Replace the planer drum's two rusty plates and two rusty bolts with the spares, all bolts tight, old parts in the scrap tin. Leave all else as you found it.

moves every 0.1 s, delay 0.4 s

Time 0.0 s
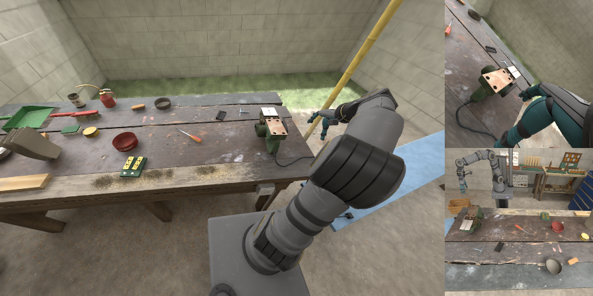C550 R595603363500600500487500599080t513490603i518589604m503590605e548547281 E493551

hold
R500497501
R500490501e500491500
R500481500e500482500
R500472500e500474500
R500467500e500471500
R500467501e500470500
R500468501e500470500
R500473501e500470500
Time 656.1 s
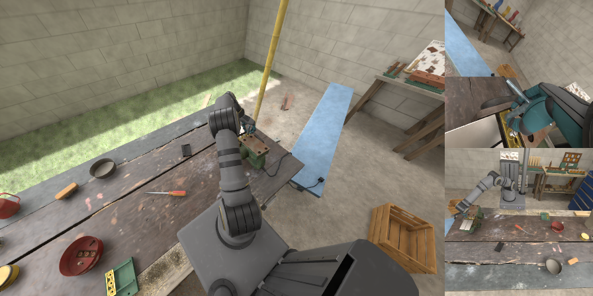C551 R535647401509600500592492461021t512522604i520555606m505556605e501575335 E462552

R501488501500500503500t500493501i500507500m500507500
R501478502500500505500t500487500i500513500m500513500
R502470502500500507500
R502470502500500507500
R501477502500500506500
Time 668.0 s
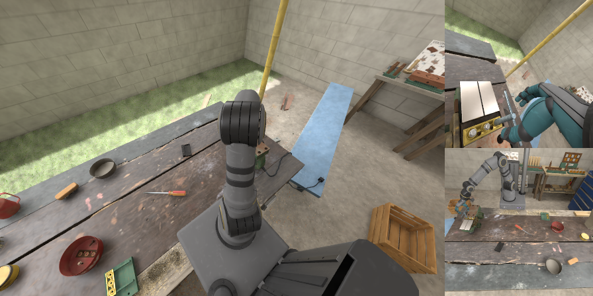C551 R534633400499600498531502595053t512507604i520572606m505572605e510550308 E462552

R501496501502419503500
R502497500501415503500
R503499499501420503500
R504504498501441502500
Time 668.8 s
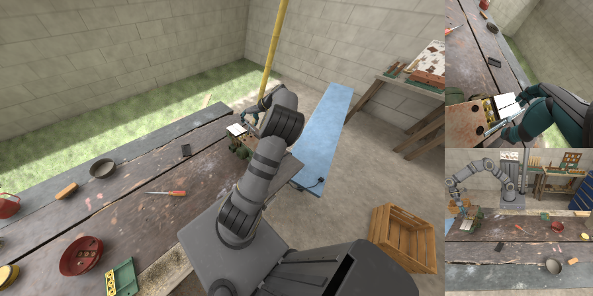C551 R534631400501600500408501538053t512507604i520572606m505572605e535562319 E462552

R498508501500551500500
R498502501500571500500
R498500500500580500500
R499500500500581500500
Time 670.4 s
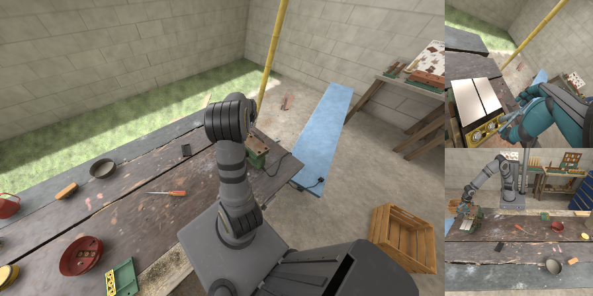C551 R535639400497600498559503581053t512507604i520572606m505572605e503553312 E462552

R499499500499586498500
R499501499498573498500
R499503498498549499500
hold
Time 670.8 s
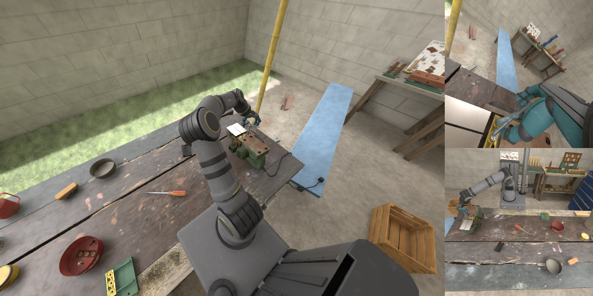C551 R536637401498600500599502514053t512507604i520572606m505572605e486567322 E462552

hold
R499500499
hold
hold
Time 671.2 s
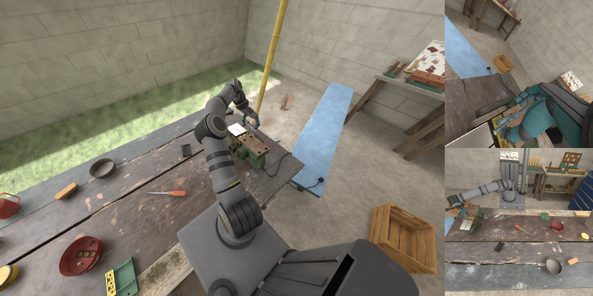C551 R536637401500600501584501446053t512507604i520572606m505572605e491584337 E462552

hold
R499498501500476500500
R498496501500451500500
R497493500500429500500
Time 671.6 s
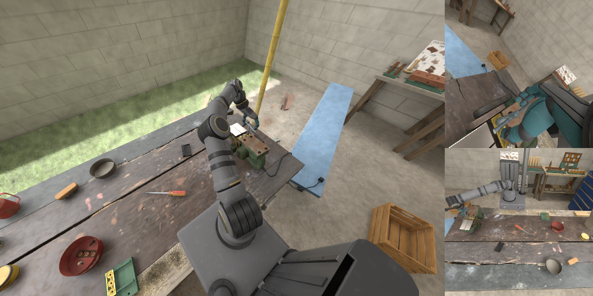C551 R536637401500600500581500442053t512507604i520572606m505572605e493586338 E462552

R497492498500419499500
R497491498500415499500
R496491497500414499500
R496492497500418499500
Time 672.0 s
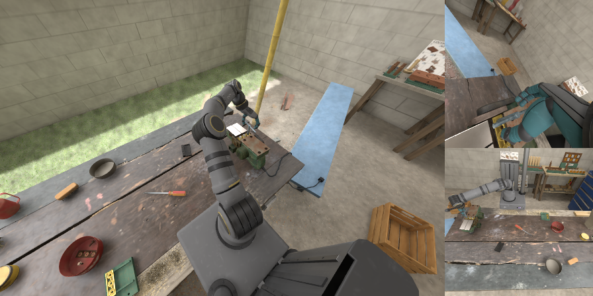C551 R536636402499600501593501464053t512507604i520572606m505572605e489582335 E462552

R496493497501423500500
R497493498501429500500
R498492499502434499500
R500491499503438499500
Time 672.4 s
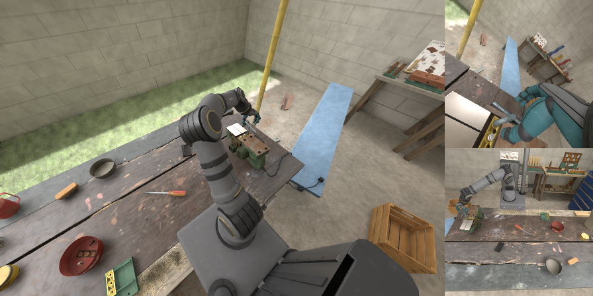C551 R536634401499600499588502548053t512507604i520572606m505572605e487563319 E462552

R501492499503438499500
R501493500503434500500
R500495501503429501500
R500496501503422502500
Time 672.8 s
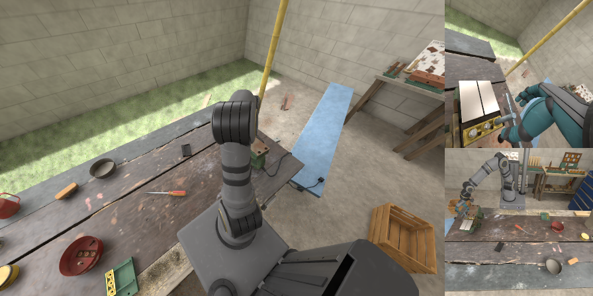C551 R534633400499600497533503594053t512507604i520572606m505572605e506551309 E462552

R501496500502418503500
R502497500502415503500
R504500499501421503500
R504505498501443502500
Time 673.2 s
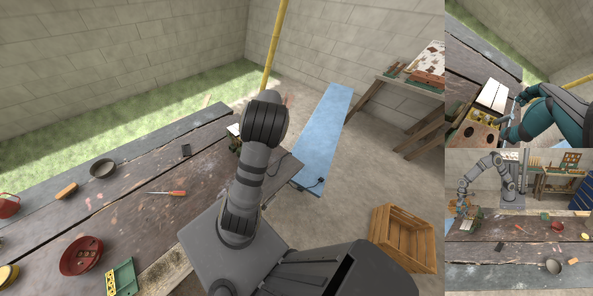C551 R534632400502600497466503594053t512507604i520572606m505572605e521551309 E462552

R503510498
R501515498
R500516499
R500513500
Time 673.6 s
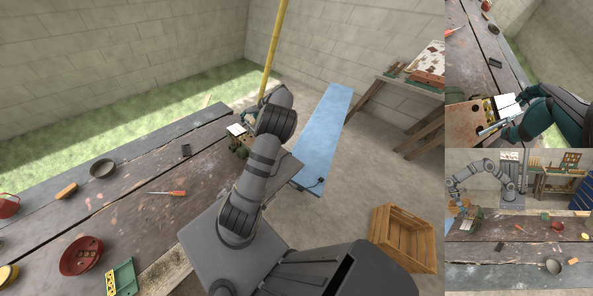C551 R534631400501600500407501537053t512507604i520572606m505572605e532562321 E462552

hold
hold
hold
hold
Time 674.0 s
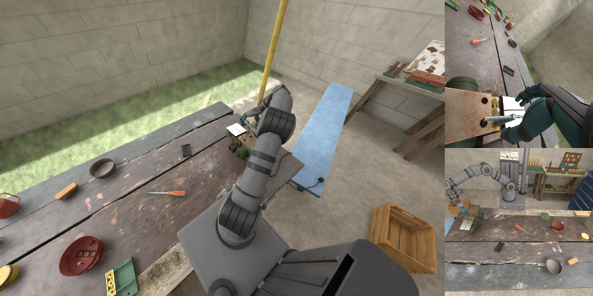C551 R535636399500600501402500519053t512507604i520572606m505572605e535569326 E462552

R499500500500516500500
R498499501500533500500
R498499500499547500500
R498499500500554500500
R498499500500556500500
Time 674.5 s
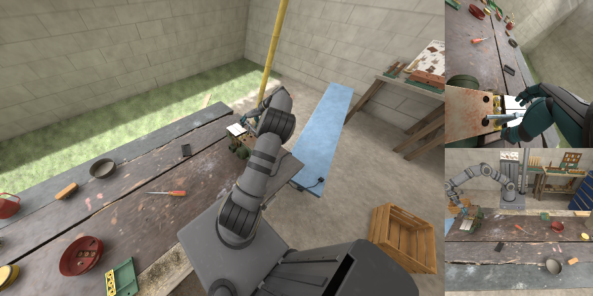C551 R535637399500600501402500519053t512507604i520572606m505572605e536569327 E462552

R499499501500557500500
R499499501500557500500
R500500501500557500500
R499500501500557500500
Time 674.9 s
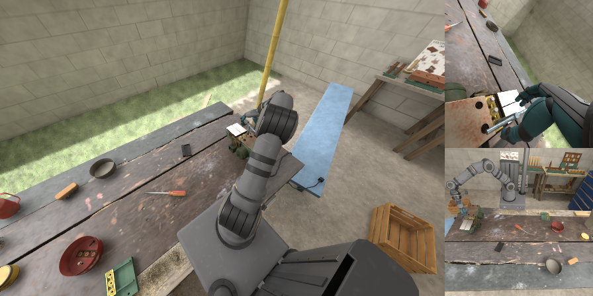C551 R535637400500600500416500554053t512507604i520572606m505572605e532561320 E462552

R499500502500557500500
R499499503501555500500
R499499504501554499500
R499498504501554499500
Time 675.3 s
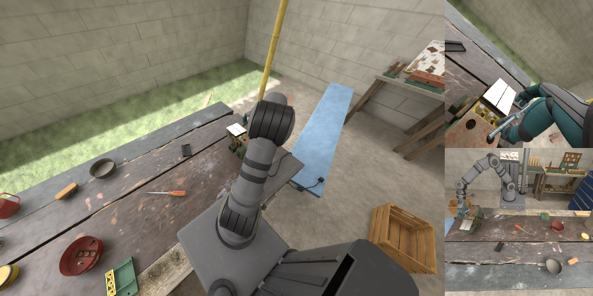C551 R535637400500600499461501592053t512507604i520572606m505572605e525554312 E462552

R500498504501555498500e425519515
R501495504501556497500e421530518
R501493504501557497500
R500492504501557497500
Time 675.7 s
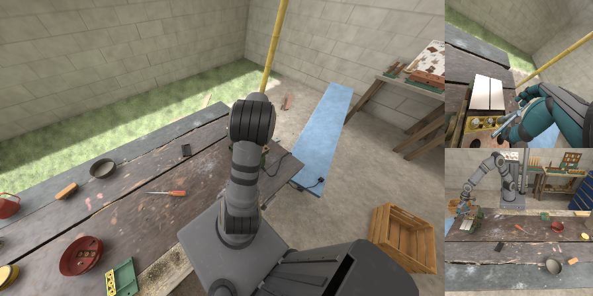C551 R535638400498600498519502598053t512507604i520572606m505572605e513551310 E462552

R500494503501557497500
R500497502500557497500
R500499501499557498500
R500500501499557498500
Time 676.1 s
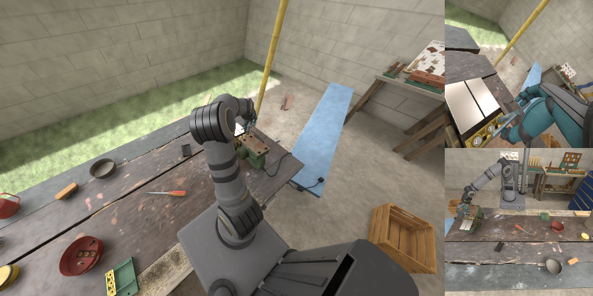C551 R535638400497600499569503572053t512507604i520572606m505572605e492558315 E462552

R501500500499557499500
R501501500499557499500
R502501499500556500500
R501501498499544500500
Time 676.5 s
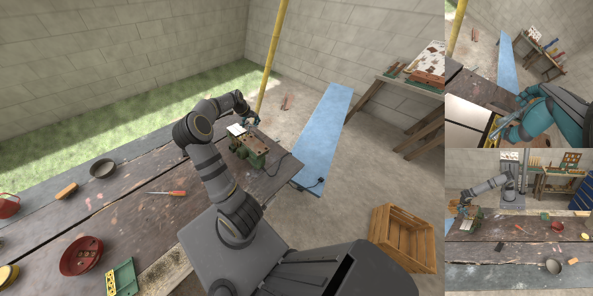C551 R535637401499600500598501521053t512507604i520572606m505572605e480572323 E462552

hold
hold
hold
hold
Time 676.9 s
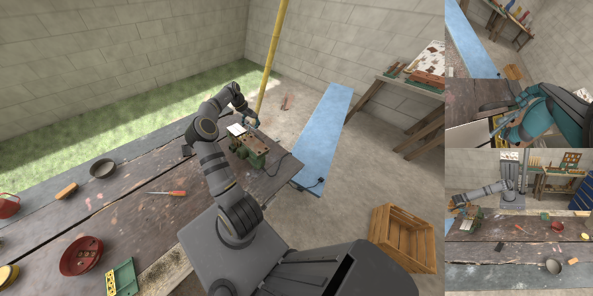C551 R536637401500600501593500462053t512507604i520572606m505572605e485584334 E462552

hold
R500499501501476500500
R499497502501451500500
R498494501501429500500
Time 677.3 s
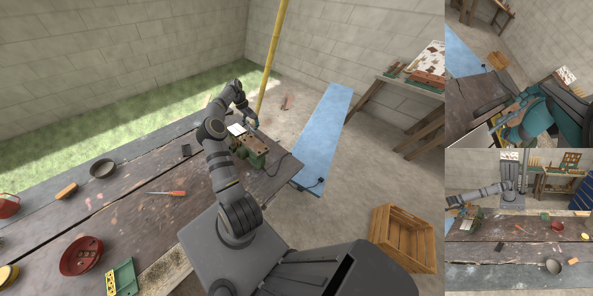C551 R536637401500600500581500442053t512507604i520572606m505572605e491589339 E462552

R497491499500419499500
R497490498500414499500
R497491497500414498500
R496493497500417499500
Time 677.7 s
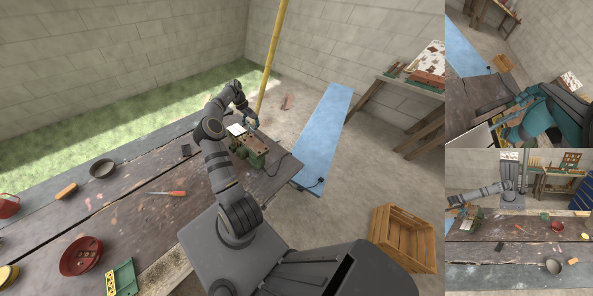C551 R536637401499600501590501456053t512507604i520572606m505572605e487585336 E462552

R496494497500421499500
R497493498501427499500
R498491498503432499500
R499490499504436499500
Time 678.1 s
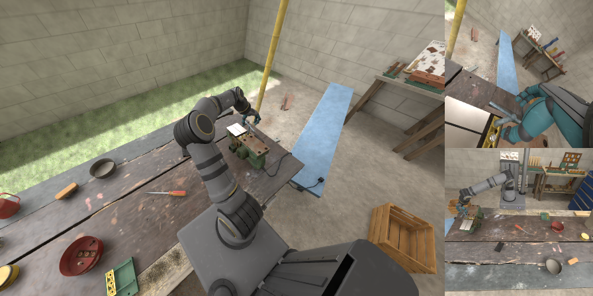C551 R536634402498600500593502538053t512507604i520572606m505572605e483566320 E462552

R500491499503435499500
R501492500503430500500
R501494501503424501500e539515521
R501495501503419502500
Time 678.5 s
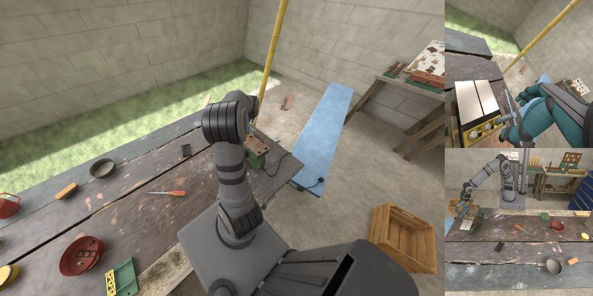C551 R534634400498600497539504592053t512507604i520572606m505572605e505552310 E462552

R501496501503416503500
R502498500502414503500
R503502498501427502500
R503507498500451502500
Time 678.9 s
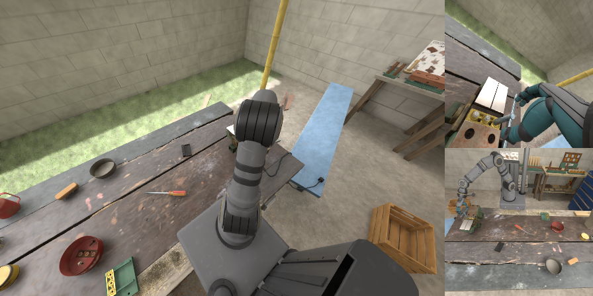C551 R534632400501600497471503596053t512507604i520572606m505572605e520552311 E462552

R502512498500474501500
R501516498
R500515499
R500511500
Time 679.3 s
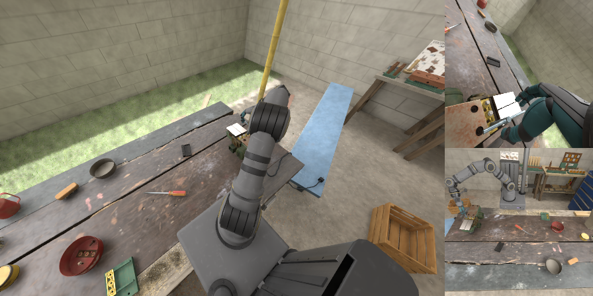C551 R534632400501600500408501540053t512507604i520572606m505572605e529563323 E462552

hold
hold
hold
hold
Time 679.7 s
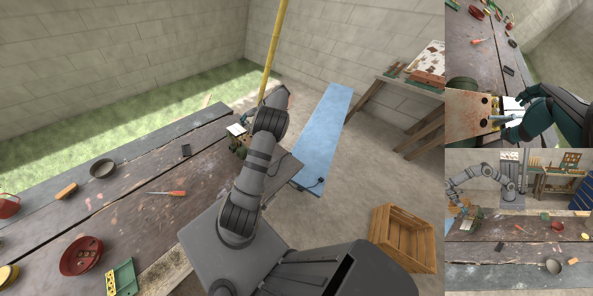C551 R535636399500600500402500519053t512507604i520572606m505572605e532569328 E462552

R499500500500517500500
R498500501500533500500
R498499500500548500500
R498499500500554500500
R498499500500556500500
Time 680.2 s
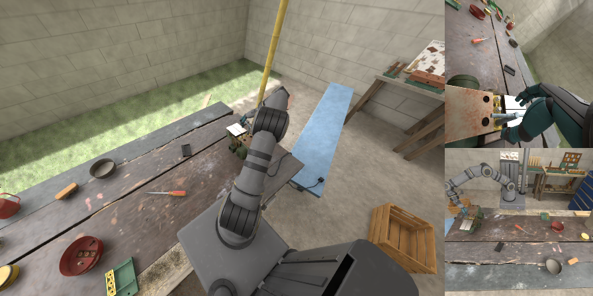C551 R535637399500600500402500518053t512507604i520572606m505572605e532569328 E462552

R499499501500557500500
R499499501500557500500
R499499501500557500500
R499499501500557500500
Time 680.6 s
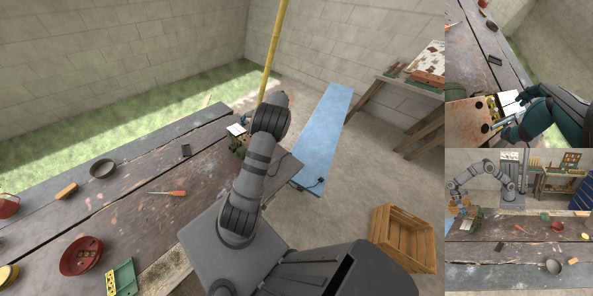C551 R535637400500600500416500554053t512507604i520572606m505572605e529561322 E462552

R499500502500557500500
R499500502501556500500
R499500503501555499500
R500499504502555499500e430514510
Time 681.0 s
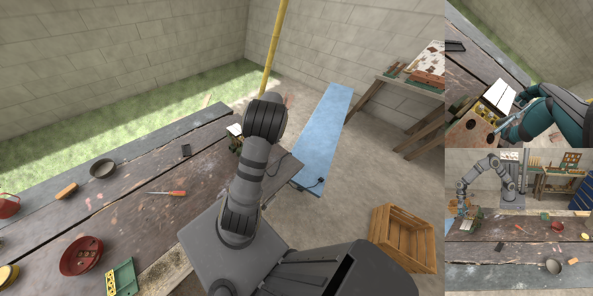C551 R535637400500600499461501592053t512507604i520572606m505572605e522554313 E462552

R500497504501555498500
R501494505501556497500
R500492505501557497500
R500493504501557497500
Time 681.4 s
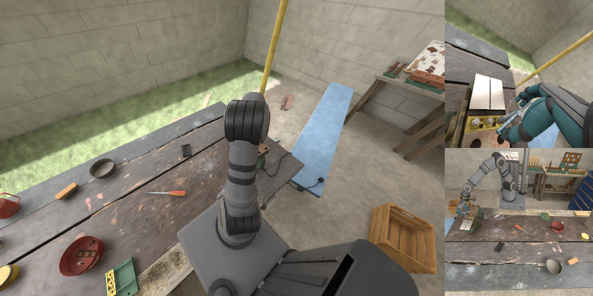C551 R534638400499600498519502598053t512507604i520572606m505572605e510551311 E462552

R500495503501557497500
R500497502500557497500
R500499501500558498500
R500500501500558499500
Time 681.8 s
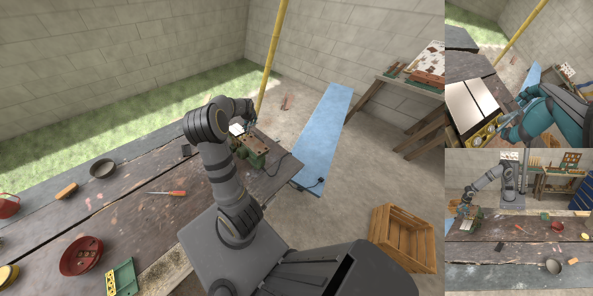C551 R535638401498600499570503571053t512507604i520572606m505572605e488560316 E462552

R501500500499558499500
R502501499499557500500
R502501499499555500500
R502501498499542500500
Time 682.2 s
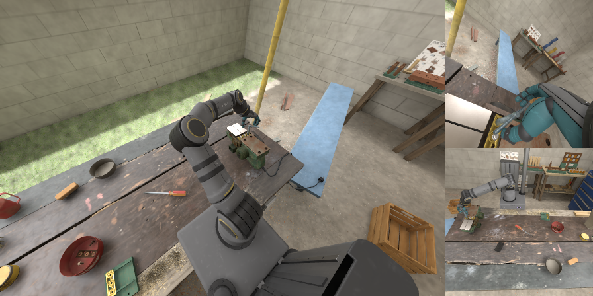C551 R535637401499600500598501520053t512507604i520572606m505572605e477576324 E462552

hold
hold
R500499499500504500500
hold
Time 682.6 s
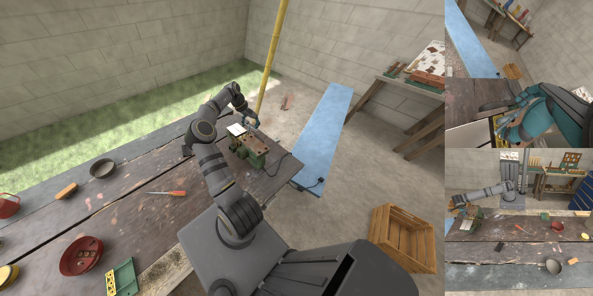C551 R536637401500600501592501461053t512507604i520572606m505572605e484588335 E462552

hold
R499499501500476500500
R498497501500451500500e458474468
R497494500500429500500
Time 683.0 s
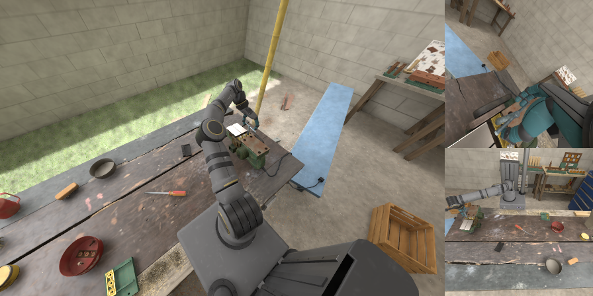C551 R536637401500600500581500442053t512506604i520572606m505572605e490591339 E462552

R497491499500419500500
R498490498500415499500
R498491497500414498500
R497493496500415499500
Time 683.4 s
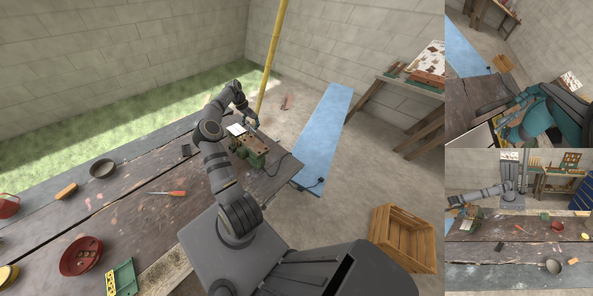C551 R536637401499600500590501456053t512506604i520572606m505572605e485588336 E462552

R497493496501418499500
R497493497502423499500
R498491499503429499500
R498489500504433499500
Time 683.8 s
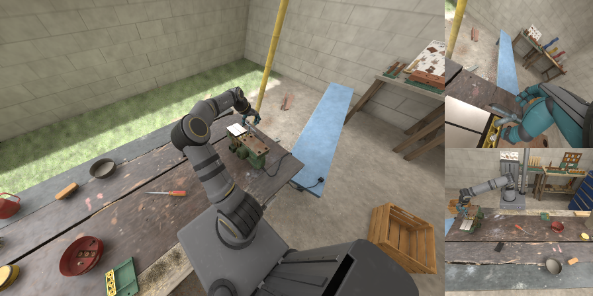C551 R536634402498600500592502538053t512506604i520572606m505572605e479570321 E462552

R499489500504431499500
R500491500503426500500
R501494500503420501500e538519528
R501496501503416502500
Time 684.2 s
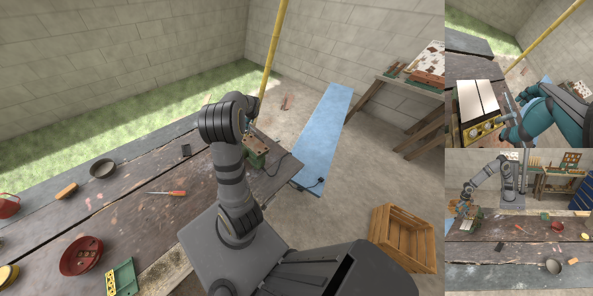C551 R534635400498600497536504593053t512506604i520572606m505572605e503552311 E462552

R501497500502414503500
R502499499501416503500
R503504498500436502500
R503509498500460502500
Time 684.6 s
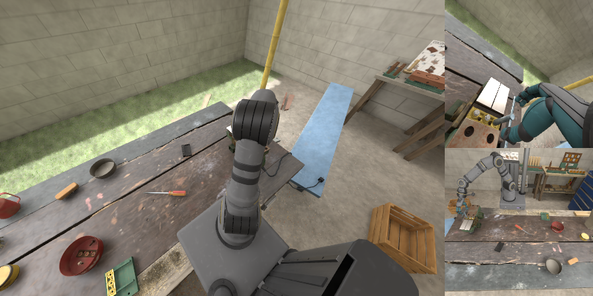C551 R535632400502600497464503593053t512506604i520572606m505572605e518552312 E462552

R502514498
R500517499
R500514500
hold
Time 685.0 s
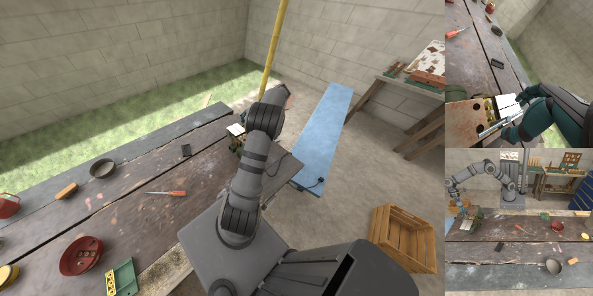C551 R535632400501600500406501534053t512506604i520572606m505572605e527564326 E462552

hold
hold
hold
R499500500500516500500
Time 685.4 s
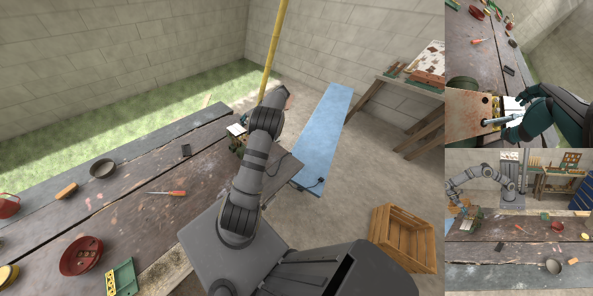C551 R535636399500600500402500519053t512506604i520572606m505572605e530569329 E462552

R498500500500533500500
R498499500500547500500
R498499500500554500500
R498499501500556500500
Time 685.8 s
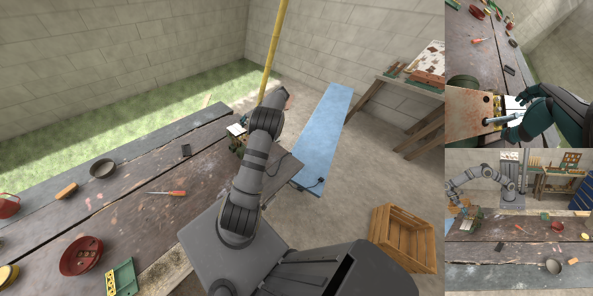C551 R535637399500600500402500519053t512506604i520572606m505572605e530570330 E462552

R499499501500557500500
R499499501500557500500
R499499501500557500500t502500501
R499499501500557500500
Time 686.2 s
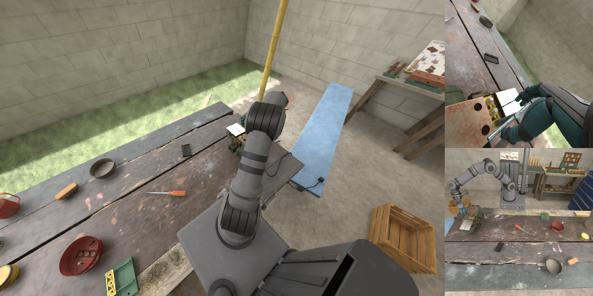C551 R535637400500600500420500560053t512506604i520572606m505572605e526562323 E462552

R499500501500557499500t503501501
R499500502500557499500m500499500
R498500503501557499500t503500500e439506503
R498499504502557499500t502504500i500498500m500497500
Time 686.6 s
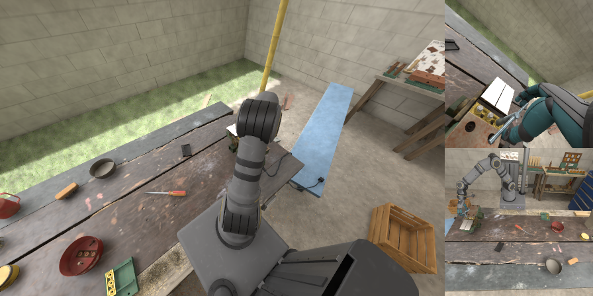C551 R535637400500600499468501595053t511506604i520572606m505573605e520554314 E462552

R499497504502556498500t503508500i500496500m499495500
R499494504502547498500t503510500i500495500m499494500
R499494504502536497500t503509499m499494499
R499494504501527498500t503506500i500499500m499496500
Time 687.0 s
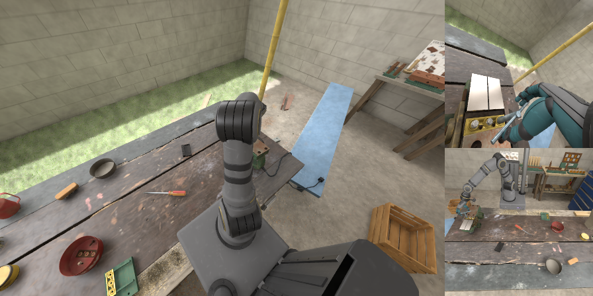C551 R535639400498600498526503596053t510506605i520572606m506573605e508552311 E462552

R500495502501522498500t504502500i500501500m499498500
R500496502500521499500t504500501i500502500m499499500
R500497501500520499500t505499500i500503500
R501498501500520499500t505499500m498500499
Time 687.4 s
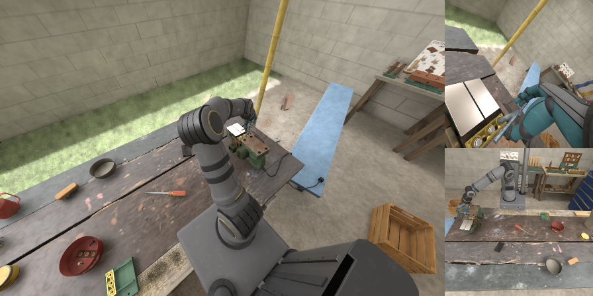C551 R535638401499600500567501574045t509511604i520567606m507571605e488560315 E462552

R500498500500520499500t505499500
R500500500500497500500
hold
hold
